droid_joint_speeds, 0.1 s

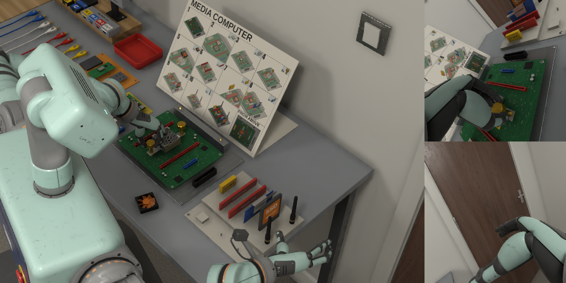R joints 1 14 -12 143 11 -72 111, 439 -176 257, 72 60 -34, 67 -74 11, 81, tips 13 -10 103, 18 89 104, 3 90 105. L joints -13 81 -13 121 63 -40 33, 348 384 64, -1 0 -100, -95 31 1, 16, tips 13 -25 104, 18 -53 104, 3 -54 105. Torso joints 290. Base. Camera -85 -733 1306, 34 61 -72, 88 -48 1

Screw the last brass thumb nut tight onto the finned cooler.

[0.00, -0.01, -0.01, 0.01, -0.01, -0.01, 0.00, 0.00, 0.000, 0.000, 0.000, 0.000, 0.000, 0.000, 0.000, 0.000, 0.000, 0.60, 0.27, -0.63, -0.49, 2.89, 0.12, -3.72, 0.99, 0.000, 0.000, 0.000, 0.000, 0.000, 0.000, 0.000, 0.000, 0.000, 0.000, 0.000, 0.000, 0.00]
